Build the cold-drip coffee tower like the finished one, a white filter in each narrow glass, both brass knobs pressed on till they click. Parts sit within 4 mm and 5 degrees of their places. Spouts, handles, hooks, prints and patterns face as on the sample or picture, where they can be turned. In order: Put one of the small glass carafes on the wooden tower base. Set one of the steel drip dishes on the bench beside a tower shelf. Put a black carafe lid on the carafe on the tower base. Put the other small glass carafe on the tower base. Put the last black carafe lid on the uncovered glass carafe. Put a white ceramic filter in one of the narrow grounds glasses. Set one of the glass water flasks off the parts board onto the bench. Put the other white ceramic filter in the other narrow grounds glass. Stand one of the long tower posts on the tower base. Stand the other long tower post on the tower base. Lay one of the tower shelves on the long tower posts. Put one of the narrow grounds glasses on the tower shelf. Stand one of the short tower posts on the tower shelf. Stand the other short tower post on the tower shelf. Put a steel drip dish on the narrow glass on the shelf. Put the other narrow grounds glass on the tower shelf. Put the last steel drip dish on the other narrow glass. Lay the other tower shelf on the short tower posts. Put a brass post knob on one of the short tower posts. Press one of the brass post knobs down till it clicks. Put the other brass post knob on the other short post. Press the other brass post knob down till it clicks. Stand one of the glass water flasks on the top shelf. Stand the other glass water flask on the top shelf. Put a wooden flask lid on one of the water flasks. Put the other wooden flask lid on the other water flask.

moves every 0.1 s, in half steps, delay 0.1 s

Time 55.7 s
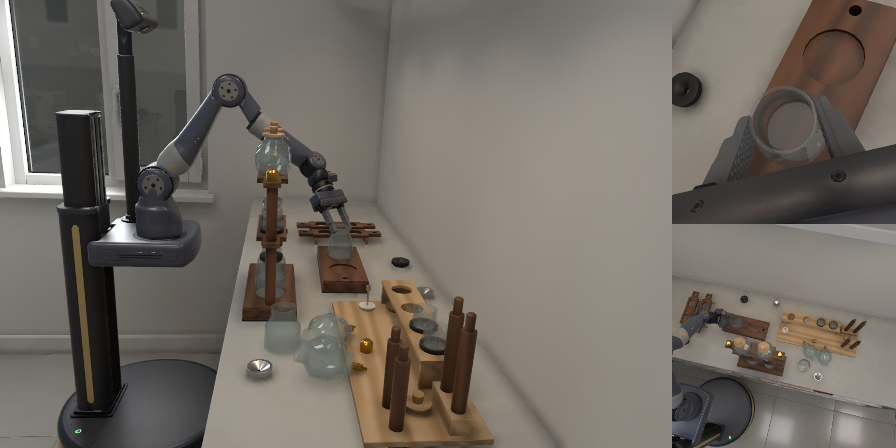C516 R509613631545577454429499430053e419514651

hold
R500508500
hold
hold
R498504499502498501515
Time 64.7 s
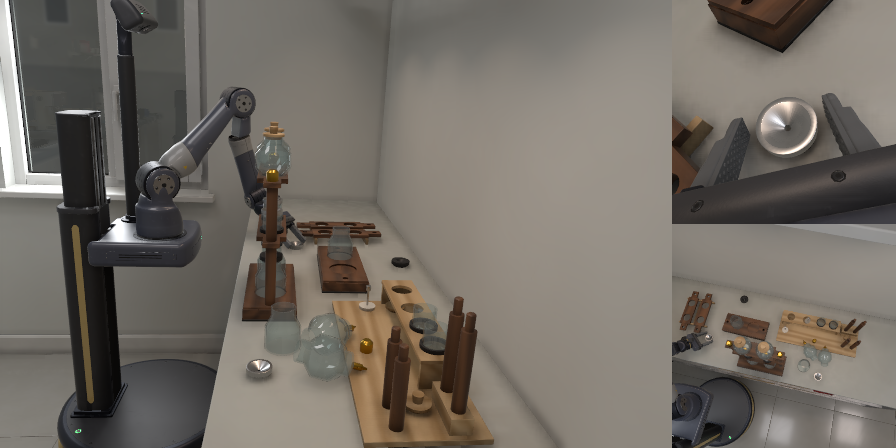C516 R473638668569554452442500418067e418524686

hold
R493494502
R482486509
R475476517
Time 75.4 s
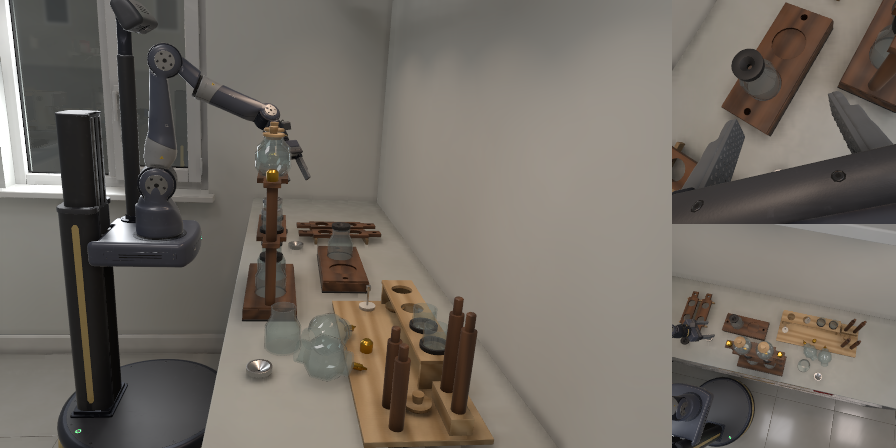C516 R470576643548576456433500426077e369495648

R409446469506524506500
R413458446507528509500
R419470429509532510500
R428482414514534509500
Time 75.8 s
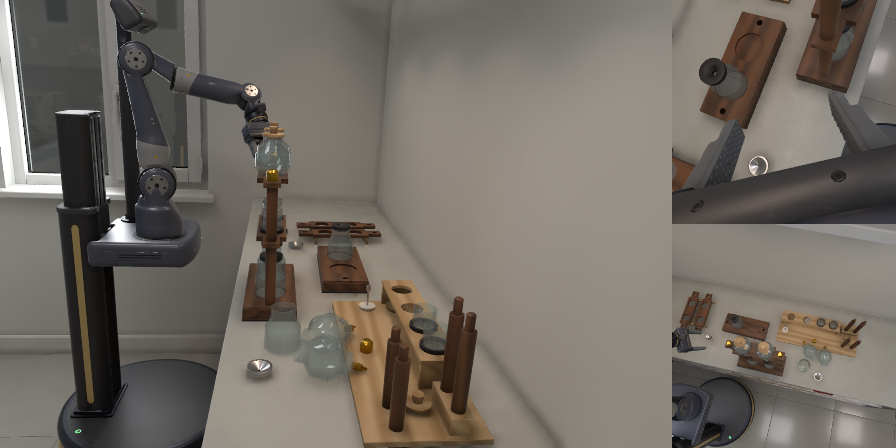C516 R453565638539579453423500436077e351496643

R438490404514536509500
R446496399514536509500
R449500398516536508500
R449502398517536506500
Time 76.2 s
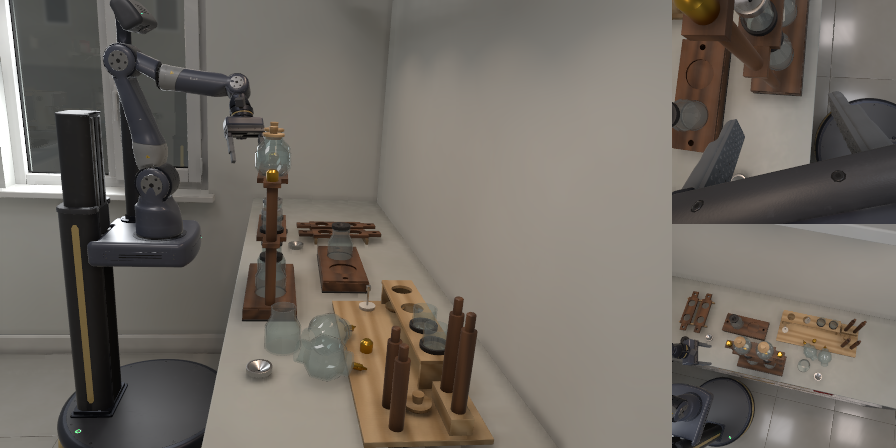C516 R437562617520586454408500460077e343497647

R451502398515534505500
R449500396515536505500
R451500398516536503500
R451502398516534501500
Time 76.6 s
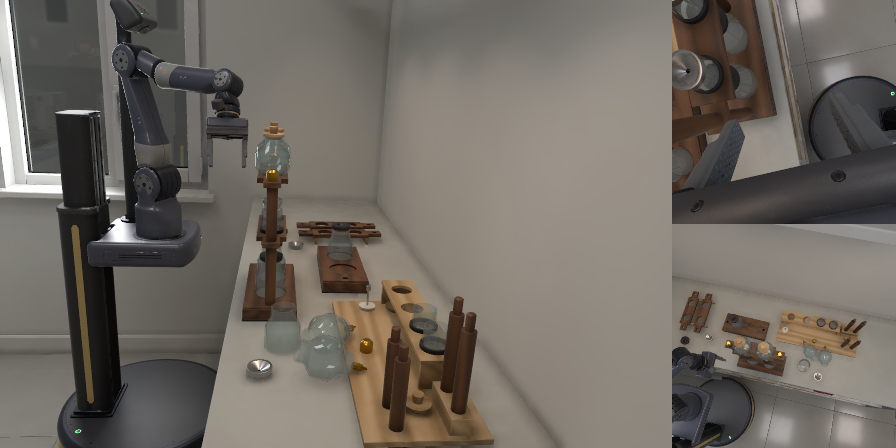C516 R426562596506592462401500485077e347496654

R451502398516534501500
R453502399515534499500
R453502399515536499500
R453500399515534499500
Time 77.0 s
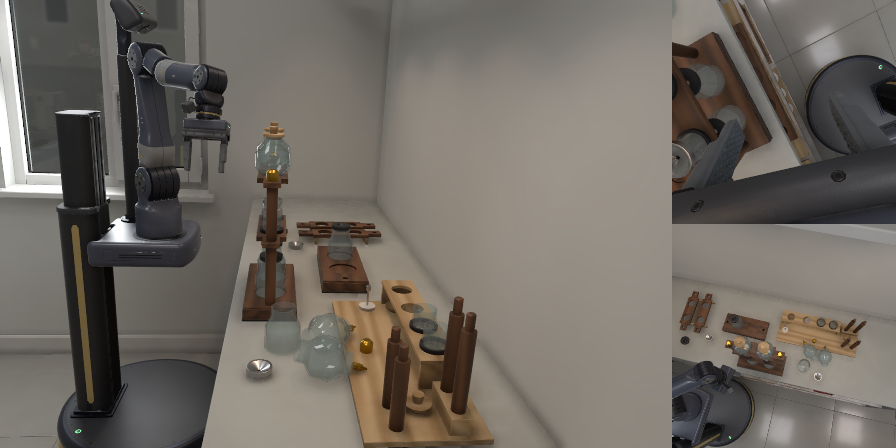C516 R416562575498597474401500510077e359495650

R452500401516534497500
R452502401517536495500
R456502402515534494500
R466506410513534494500
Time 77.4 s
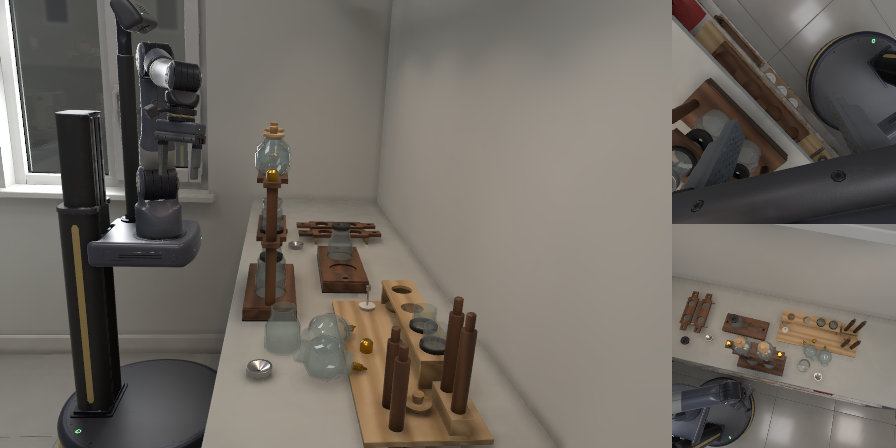C516 R406562554495599488407500536077e369496634

R474510415513534492500
R491514423511534491500
R505518430511536493500
R521526440509536493500
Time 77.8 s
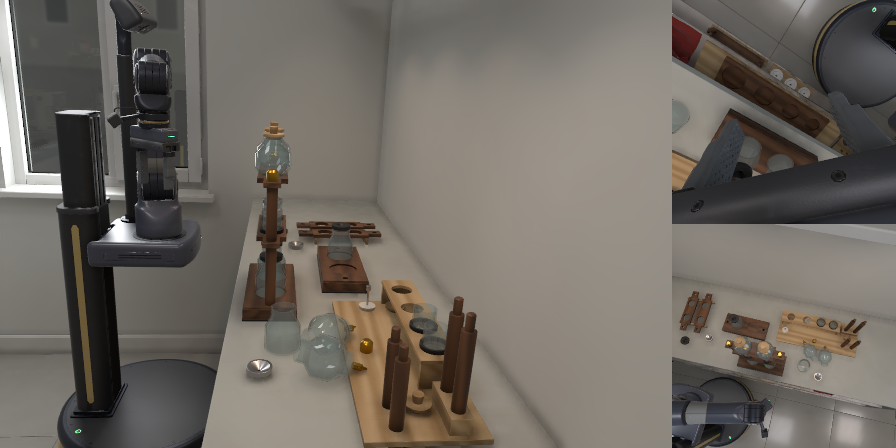C516 R400564535500600499419500558077e374501615

R535532449508534490500
R549536458508534490500
R562540462507536492500
R576544471505536491500
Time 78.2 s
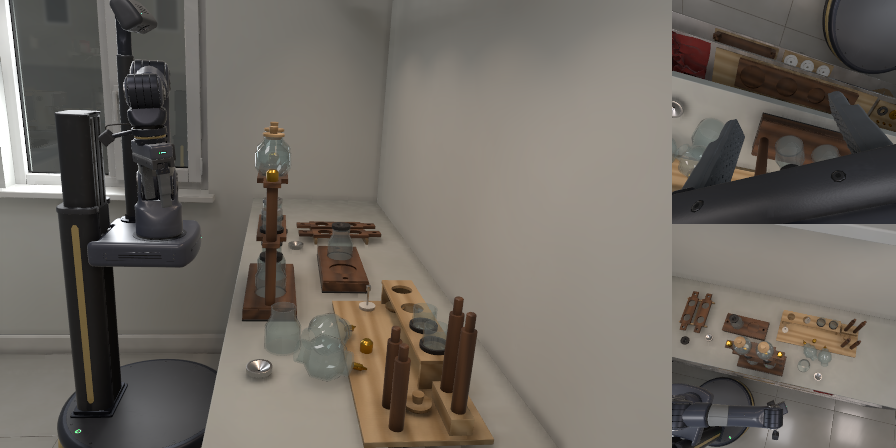C516 R406570524506600505434500576077e378509599

R586548479503536491500
R589552480503536491500
R590552478503536491500
R590550478501536490500
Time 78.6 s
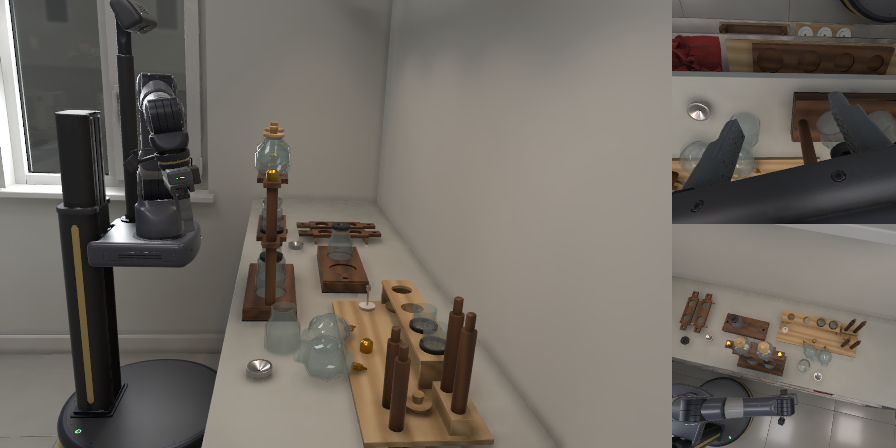C516 R425581517515599507461500592077e385517591

R590550478501538490500
R590552478501538490500
R590552478499536489500
R590550478499536489500
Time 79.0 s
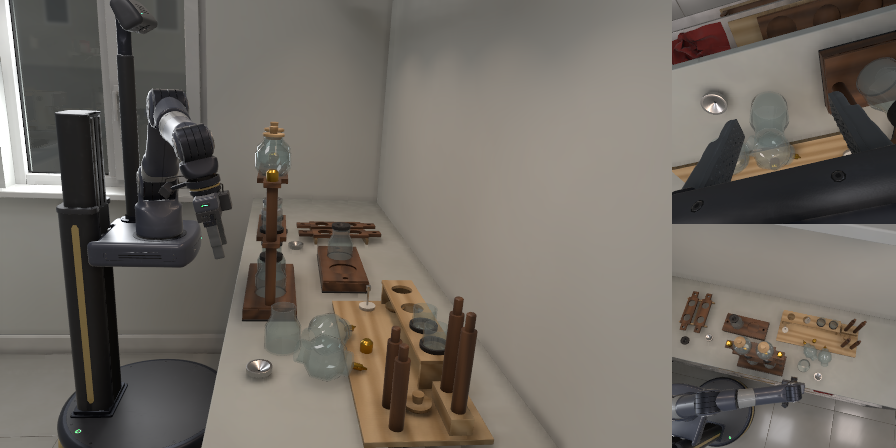C516 R445593512523597503488499599077e394526585

R588548478499536489500
R582546478497534490500
R575542479497530490500
R554530485498522493500
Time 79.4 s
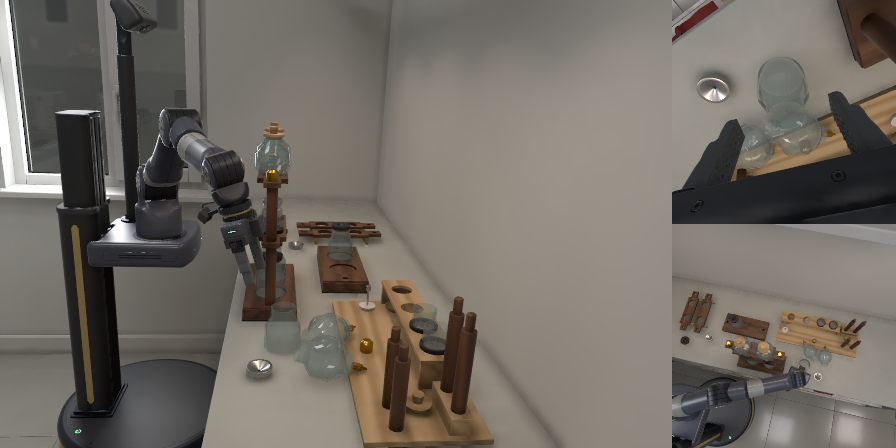C516 R465604507530595496514500599077e403537580

R532518492498514495500
R516506497
R502500501498502499500
hold
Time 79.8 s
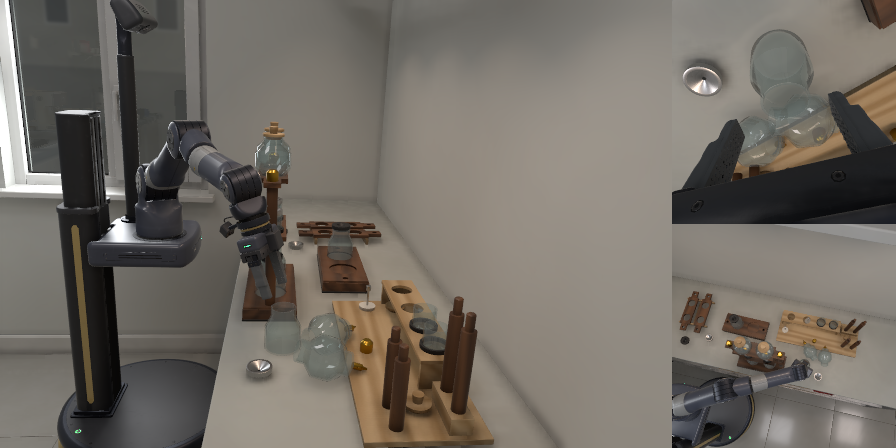C516 R473609505533594491526500597077e408543579

R497496501
hold
R499500502
R504512501
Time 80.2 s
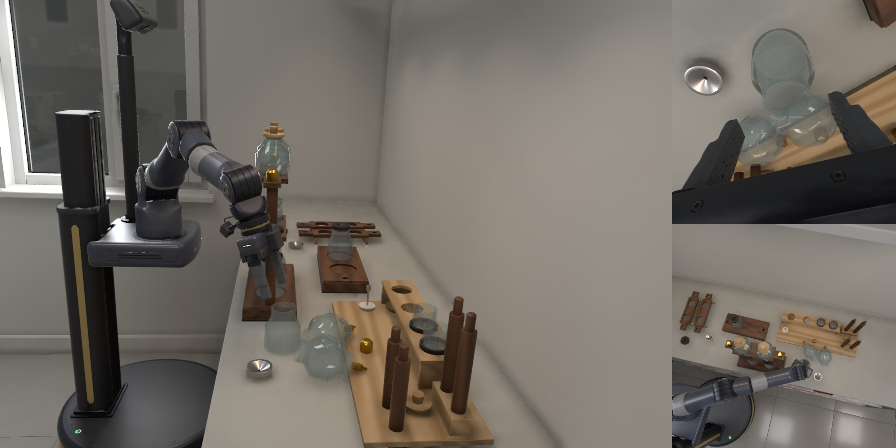C516 R473609504533594491526500596077e408543579

R511528499
R518542498
R520550498501500498500
R517542500
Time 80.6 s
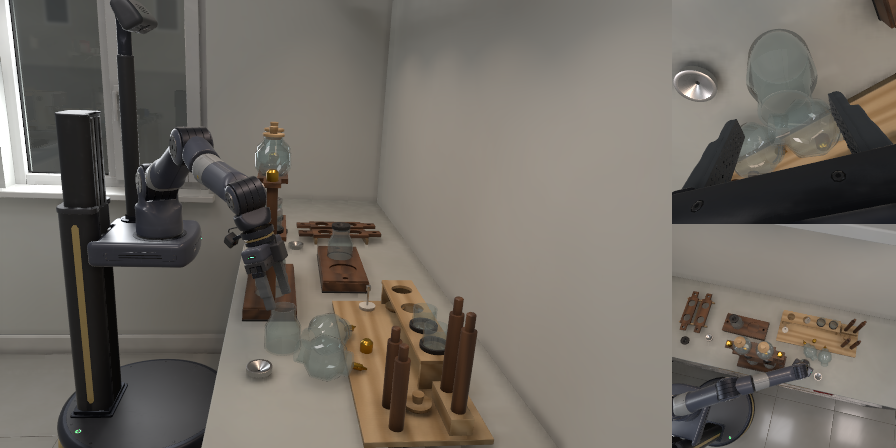C516 R476616504533594491526500597077e409547578

R511526499500500500469
R504512501
R499504502
R499500502
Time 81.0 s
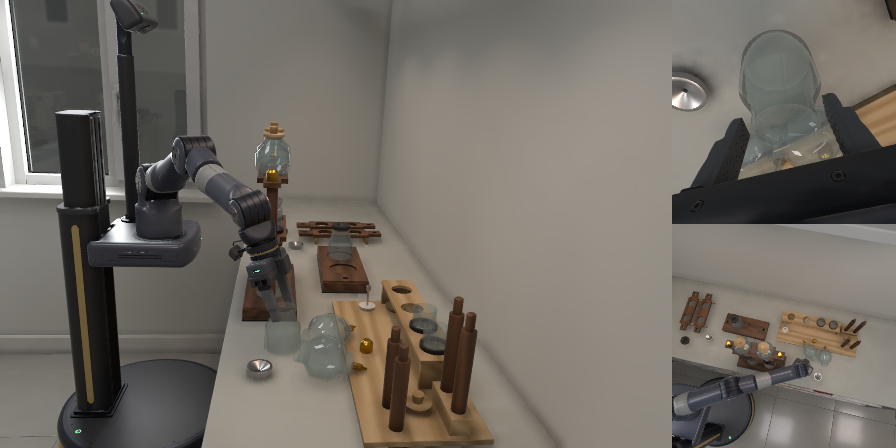C516 R478622503533594491526500596063e411552577

hold
hold
hold
hold
R499498502500500500490
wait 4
R498498506
hold
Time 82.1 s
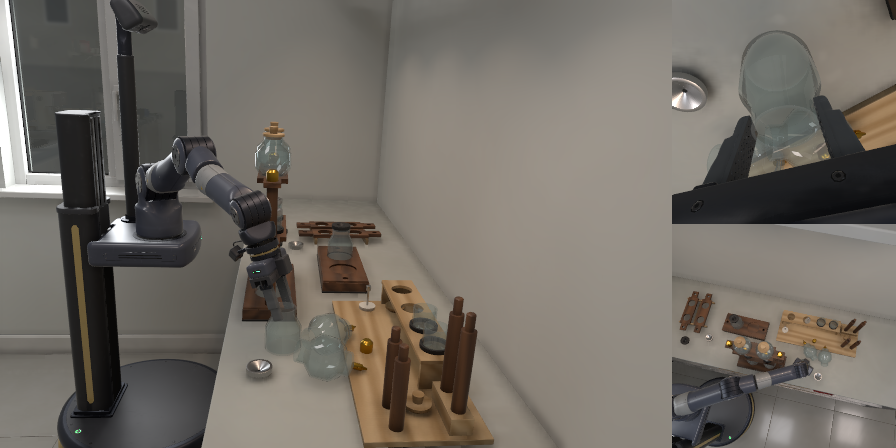C516 R478622503533594491526500596053e411552576

hold
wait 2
R499494502
R499482502
R499464502
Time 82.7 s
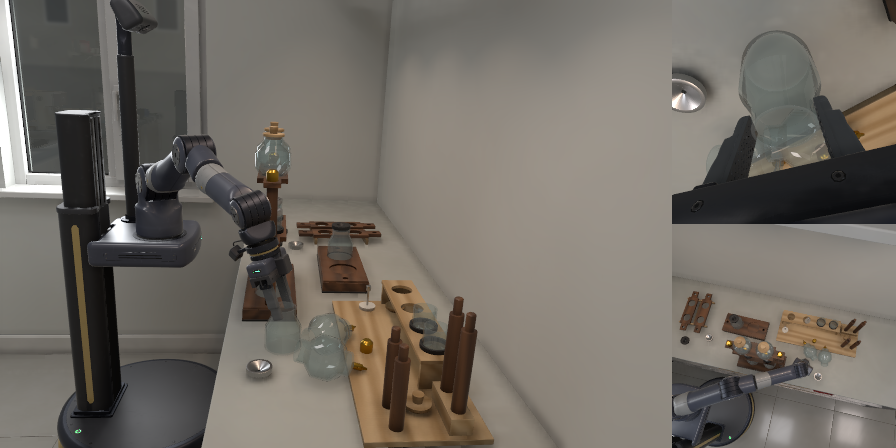C516 R478622504533594491526500596053e411551577

R499436502499502496500
R500412500496504492500
R497398501495506490500
R497388501494506485500
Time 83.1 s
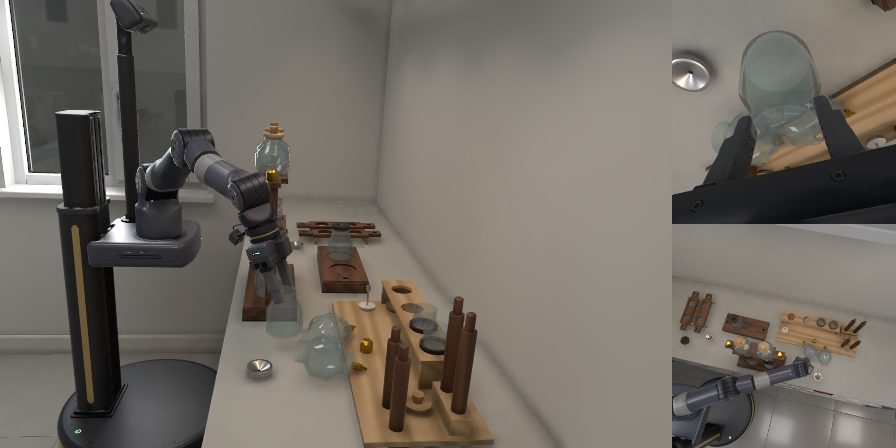C516 R478610504535593490528500596053e410546578

R496386501496506482500
R496386499494508481500
R496386499493508483500
R497388501493508483500
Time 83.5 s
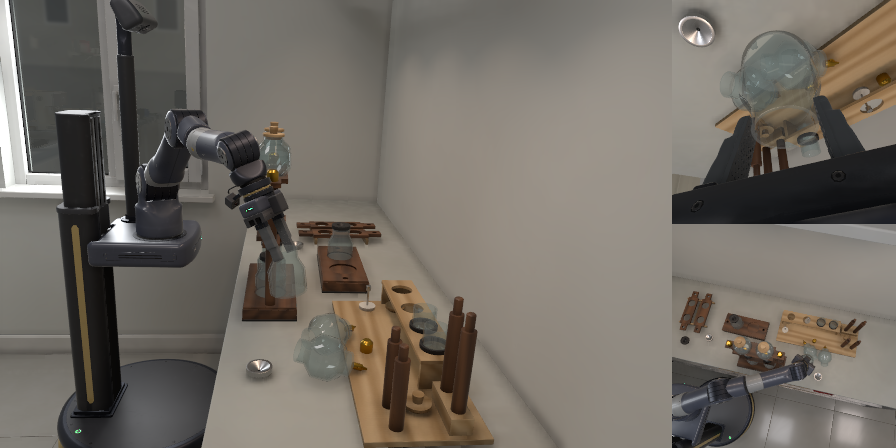C516 R478586503546588484533500595053e405535583

R499384502493508483500
R501388504493508483500
R502388513493506485500
R505392527494504487500
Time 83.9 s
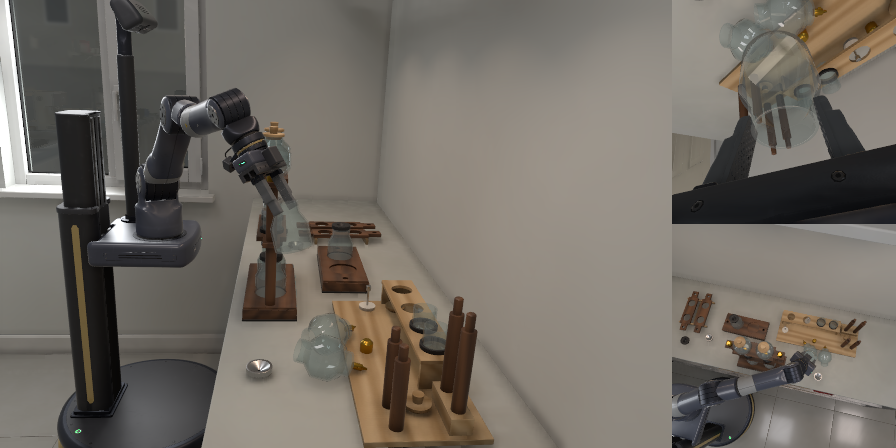C516 R478562504555580477538500592053e401527587

R512398544497502490500
R518406559498498493500
R521422573499496497500
R524434583500494500500
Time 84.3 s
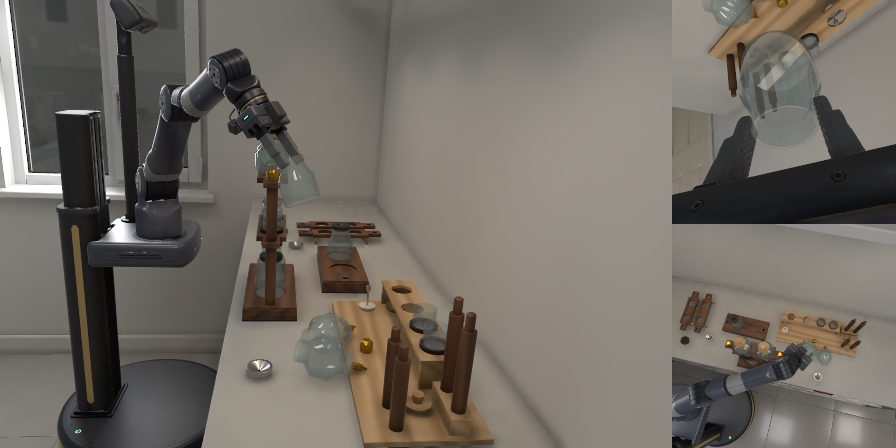C516 R480540512560576474539500592053e399521594

R529446593501492504500
R530458595502490505500
R531462600502490507500
R529464599502490507500
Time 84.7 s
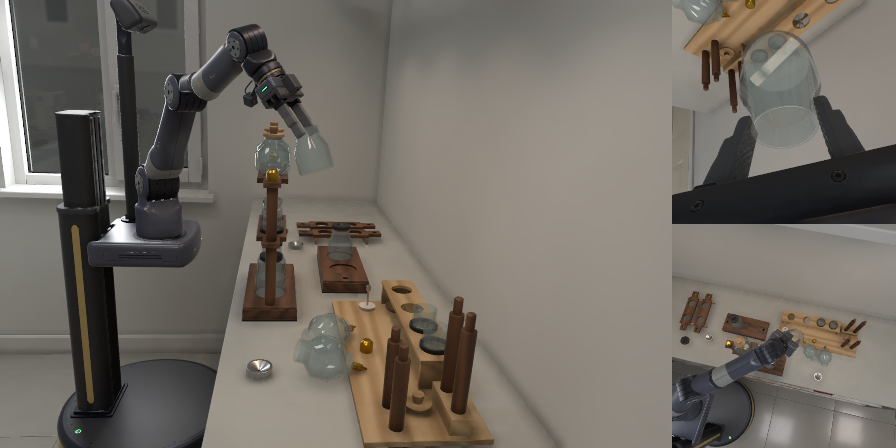C516 R487528532560577478534500594053e400514603

R532470602504492508500
R534480603504494508500
R538500598503498510500
R541518595503504510500
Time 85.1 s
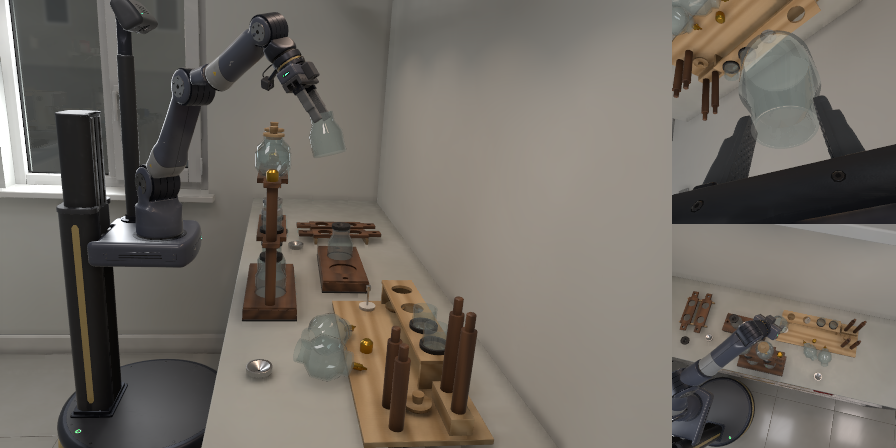C516 R494523553556581483529500596053e403511612

R540544586503510510500
R536562572504514508500
R535578557504516508500
R533588545504520508500
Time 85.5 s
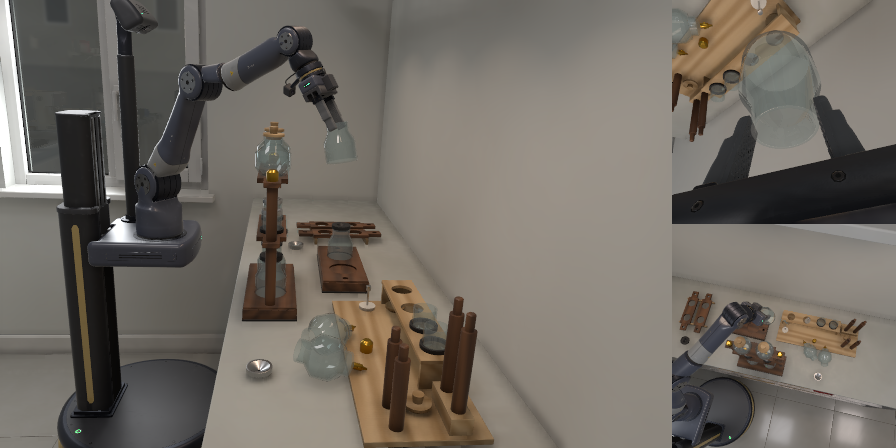C516 R502531572549585481535500594053e405508622

R531592538504522506500
R529594538502522505500
R528596535502520505500
R528594535504520506500
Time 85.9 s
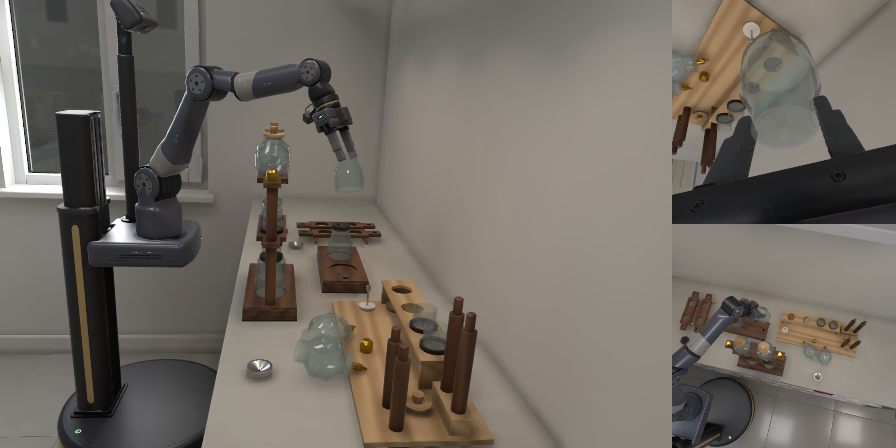C516 R510552580541588476550500587053e409509627

R530596536504522506500
R530594536504522506500
R530592536505522504500
R528592535505522504500
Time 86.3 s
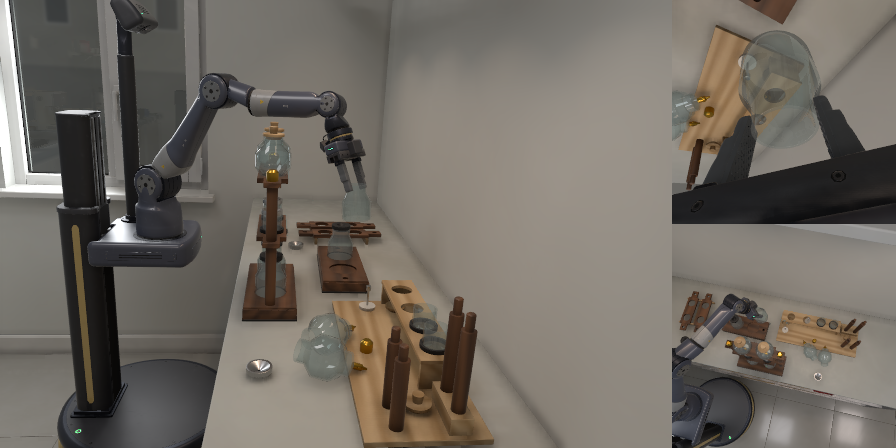C516 R517573588533591473563500577053e418515629

R527594537505522504500
R529594538504522506500
R526586534505520504500
R524578529505518504500
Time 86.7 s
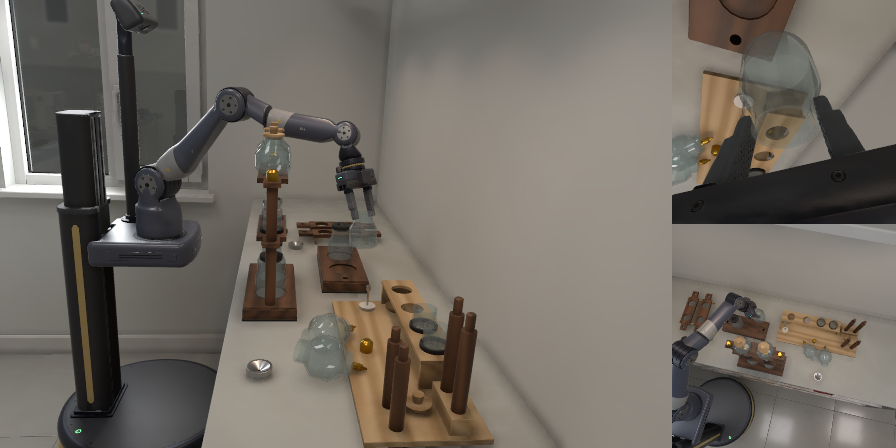C516 R524594596524593471576500566053e429524631

R517556523504512501500
R510534514502508501500
R502512505
R499502502
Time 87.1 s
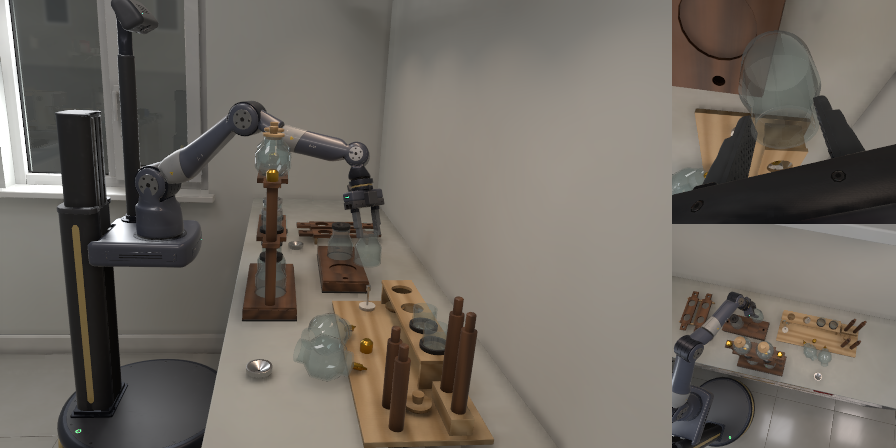C516 R528607601520594472582500557053e436533633

hold
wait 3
R497496497
hold
hold
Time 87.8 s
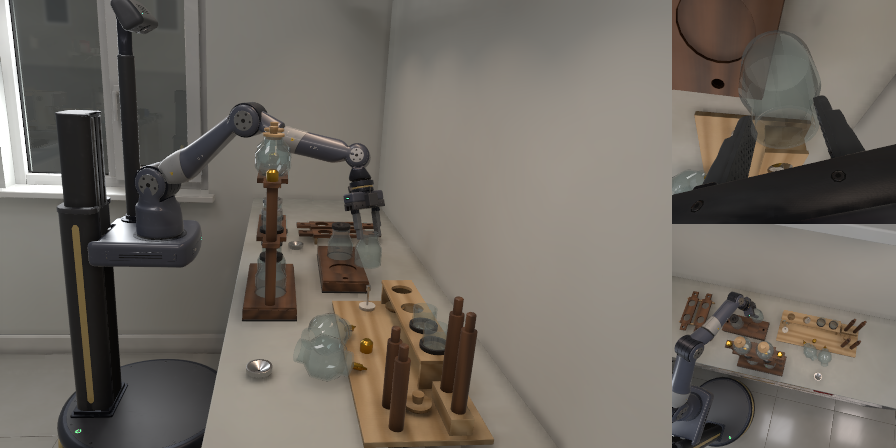C516 R528608601520594472582500557053e436533633

hold
R484500503
R468500506
R451500508502500501500
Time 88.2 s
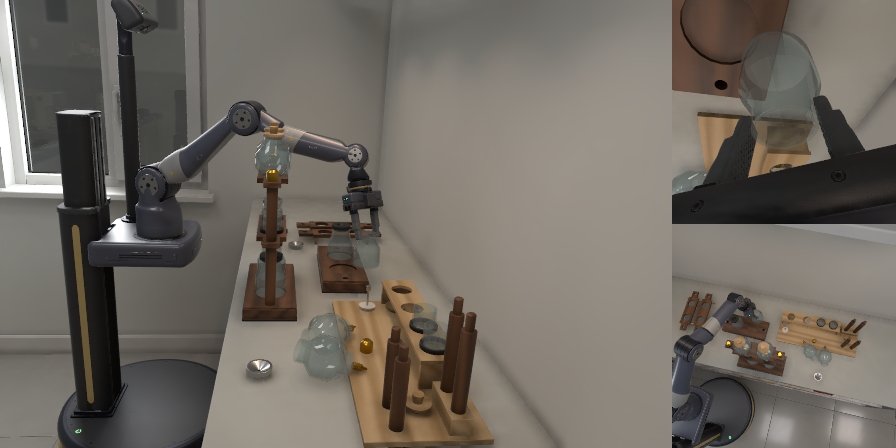C516 R526608601520594472582500557053e435532633

R437504510
R437506510
R446508509
R466512505
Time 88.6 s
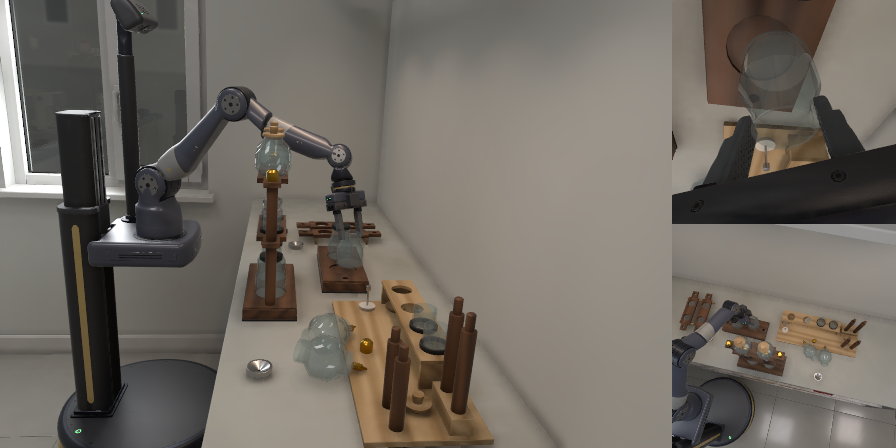C516 R514609603520594472582500557053e427522634

R485516501
R496516501
R498514499
R498510499
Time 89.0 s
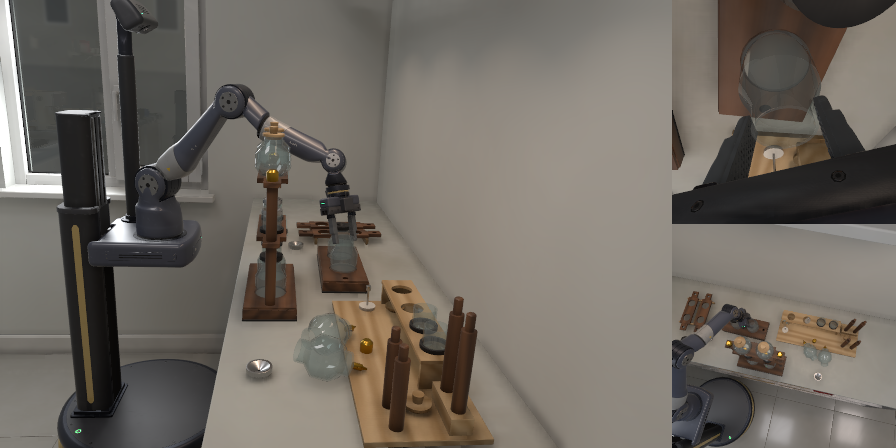C516 R511613604519594472582500557053e426521634

R498510499
hold
hold
R498504499500502500515
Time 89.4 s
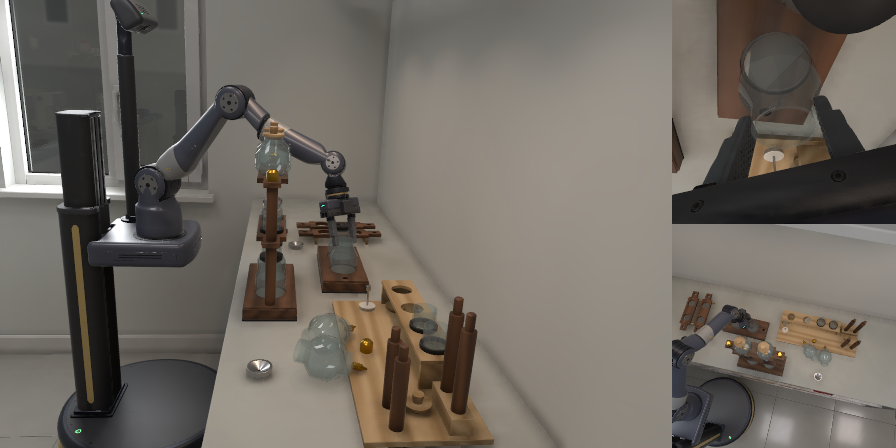C516 R511615604519594472582500557053e426521634

hold
hold
hold
R497490503
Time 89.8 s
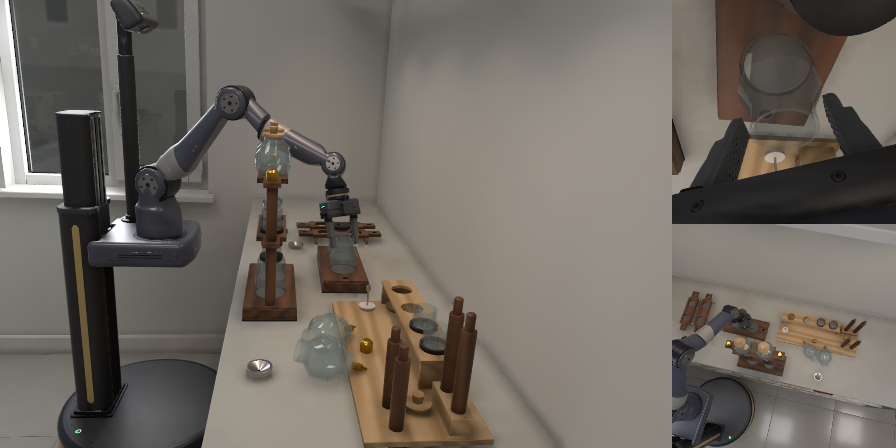C516 R511615604519594472583500556068e426522634

R494476506
R488458515502498501500
R482444528503496503500
R473442548508492507500
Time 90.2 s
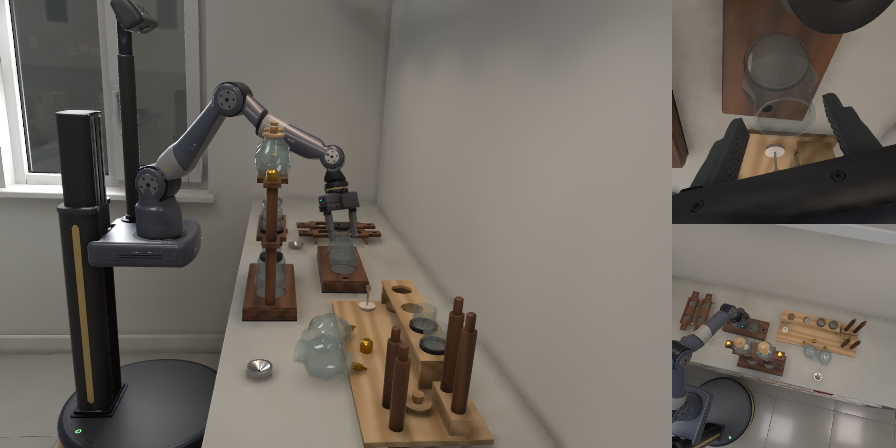C516 R510609606519594473582500557068e424519635

R461454571515486512500
R451474587518480515514
R447490598520476515500
R445504604518474517500
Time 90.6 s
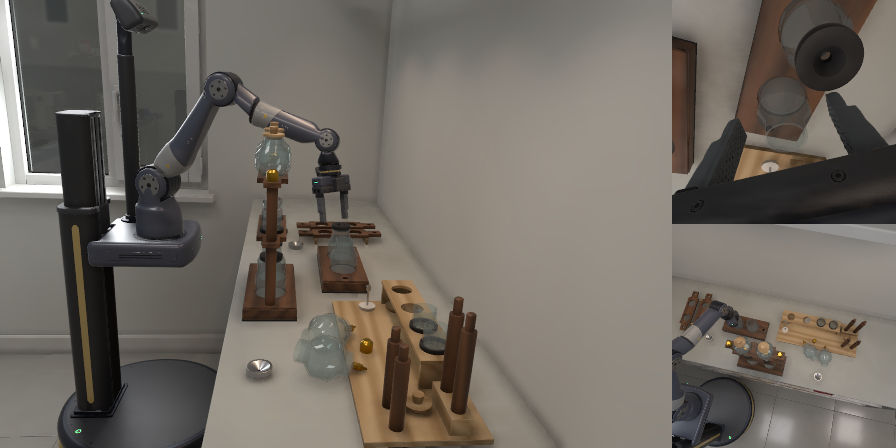C516 R501601622513598485575500567078e417513639

R447514604516474516500
R447522604516474516500
R448528601514476515500
R449532599512476515500
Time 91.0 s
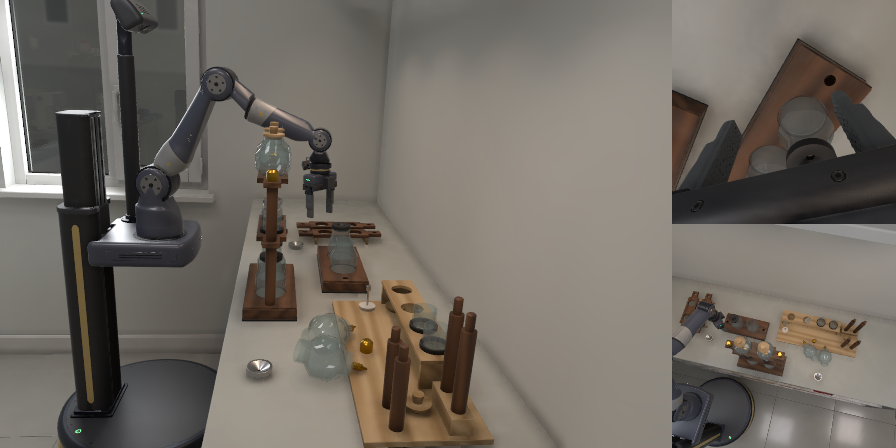C516 R490605645503600498560500580082e413509645

R449534599509474516500
R450534597509474516500
R447536598509474516500
R448534594507476515500
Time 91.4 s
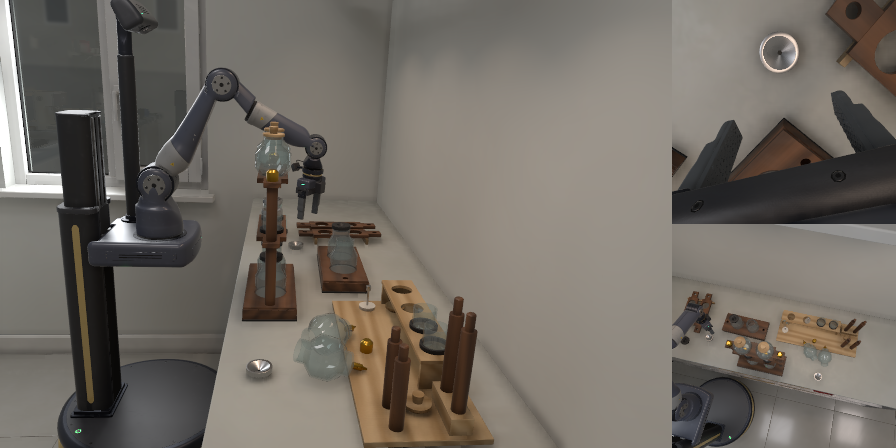C516 R479613666491600504544500590082e413510652

R448534594507476515500
R448534594507476517500
R448534594507476517500
R452532589505476517500
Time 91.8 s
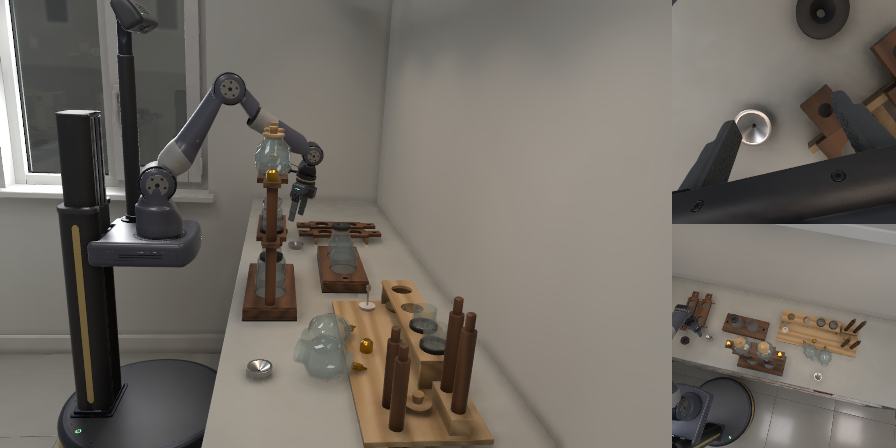C516 R468620687478597506526500597082e416513662

R454530584504478514500
R461524571502482511500
R471516547503488510500
R486508523502494505500
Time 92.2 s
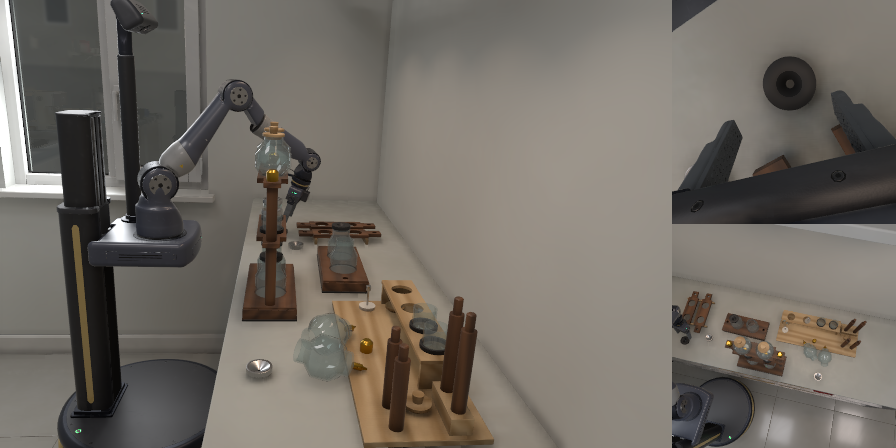C516 R458627704467594503511501599082e418518672

hold
R497498501
hold
R499498497
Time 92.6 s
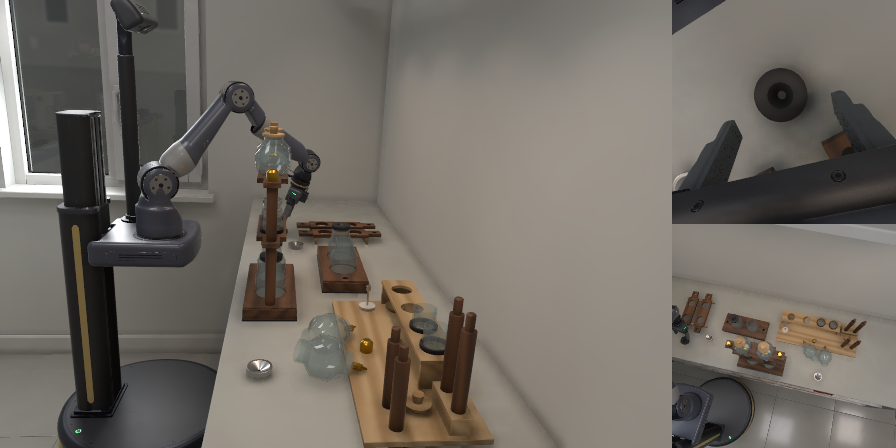C516 R457627706466594503509500600082e419520674

hold
hold
R499500496
hold
hold
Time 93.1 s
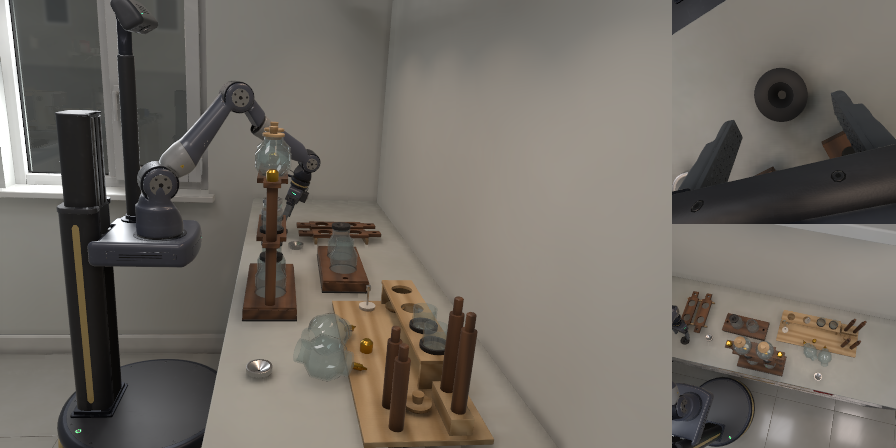C516 R458627706466594503509500600082e419520674

hold
R495508496
R489518496500498500500
R484530497
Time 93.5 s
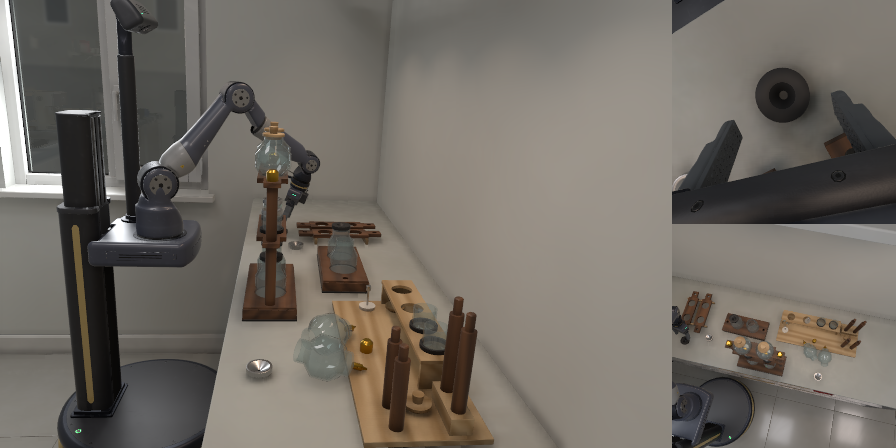C516 R457629706466594503509500600082e419520674

R484536499
R484538499
R485534499
R487526500
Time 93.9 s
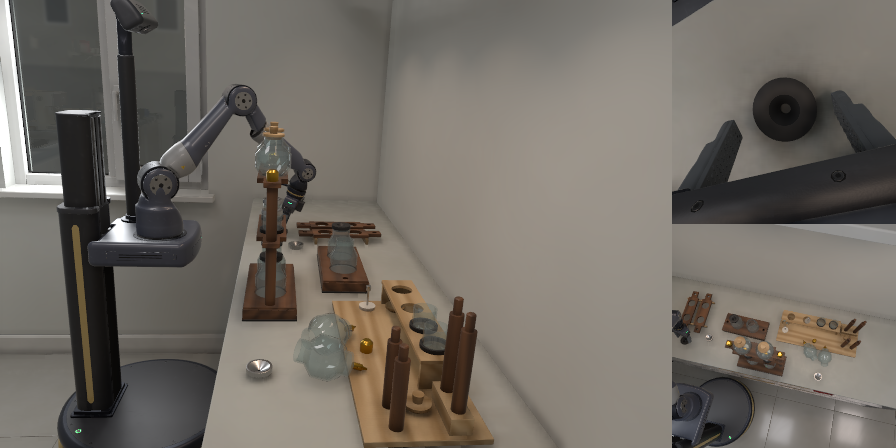C516 R454636706466594503509500600082e421522676

R492518499500500500469
R496510499
hold
hold
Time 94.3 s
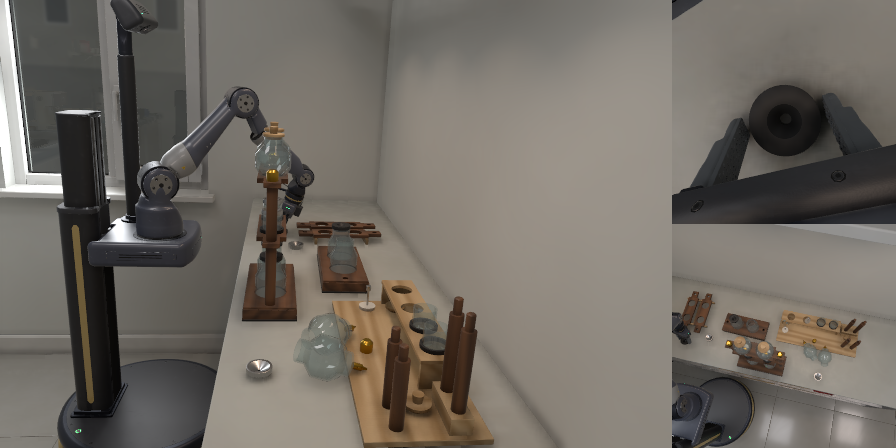C516 R453640706466594503509500600067e422524677

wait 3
R499498497500500500493
R499492497500500500504
R499478497
R501460492501498498500
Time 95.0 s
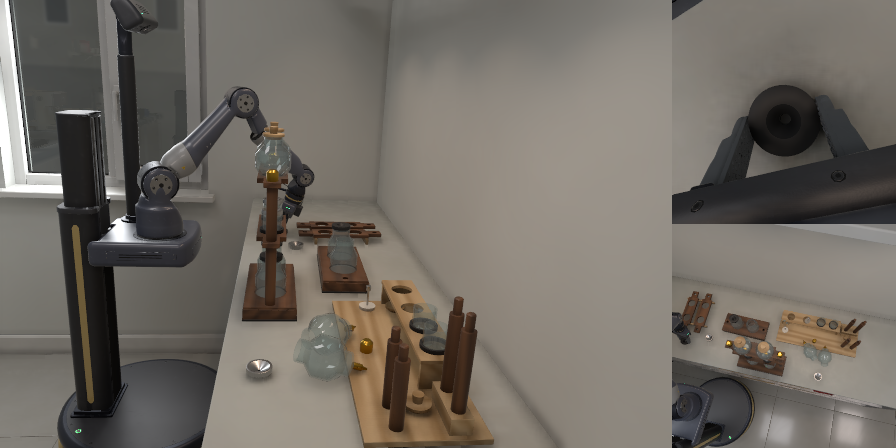C516 R453640706466594503509500600056e422524677

R507444481501494498500
R516440461499488497500
R528448438499480496500
R536456421501474492500
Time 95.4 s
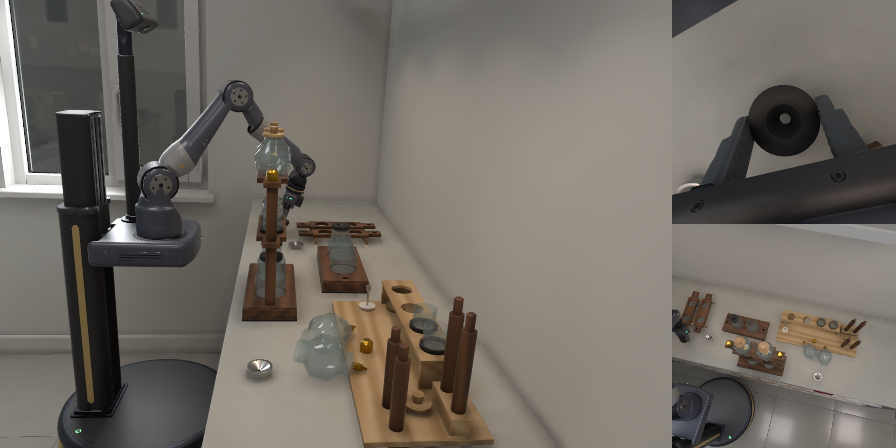C516 R454630702467594501504500600056e418518673

R541460413501470492500
R542460411501468492500
R544460409501468490500
R542460411501468490500
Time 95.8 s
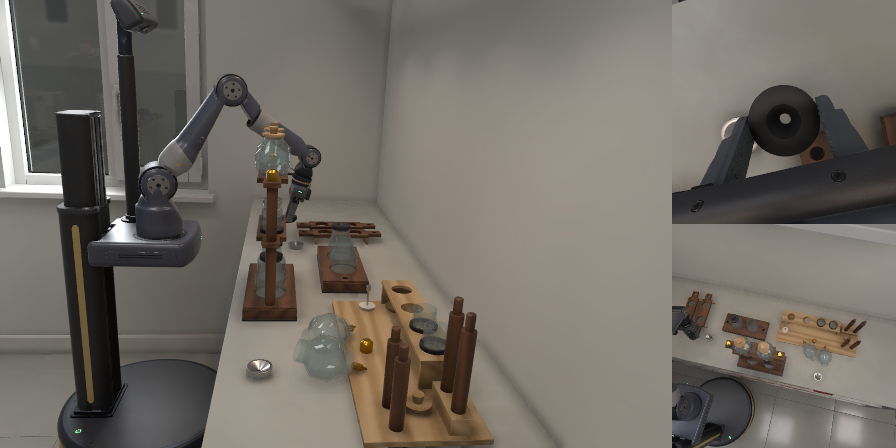C516 R463621683473596496482499598056e416514664

R544460409501468492500
R545462412501468492500
R545462412503468491500
R546462410505466493500
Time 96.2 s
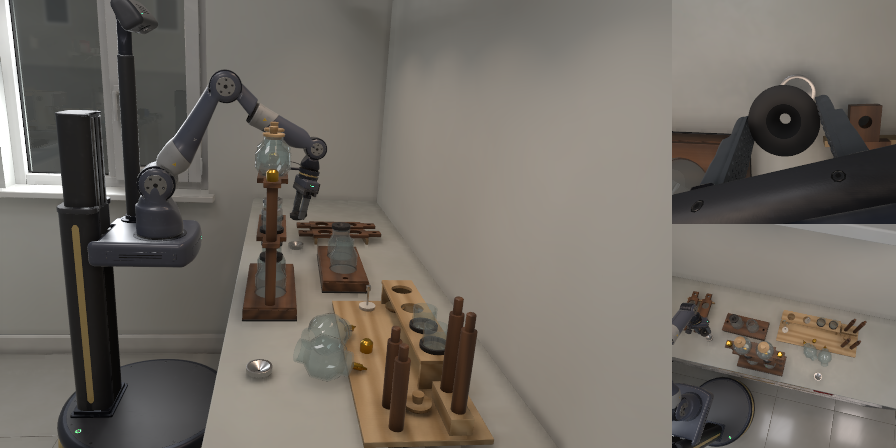C516 R473612664481598492459500591056e414511656

R547466413504466495500
R552472412501466496500
R554476411499468497500
R555482413497468501500
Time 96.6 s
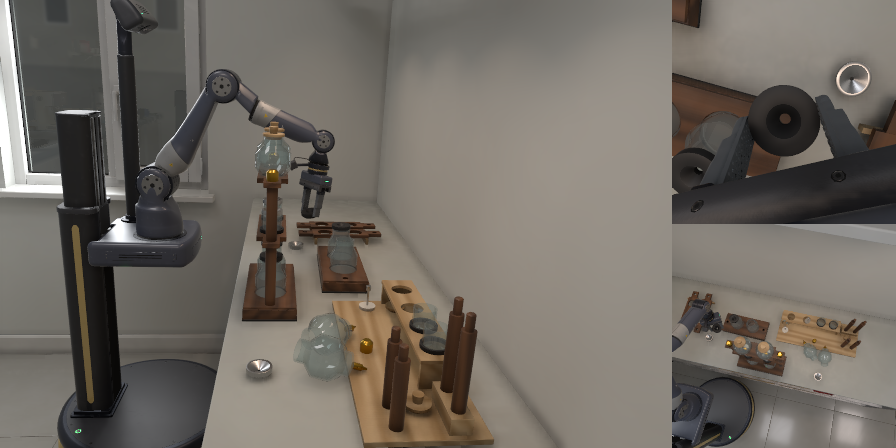C516 R484605645487599491437499578056e416511648

R560488413494468504500
R561494415492470506500
R564500414489470507500
R564506419487472508500
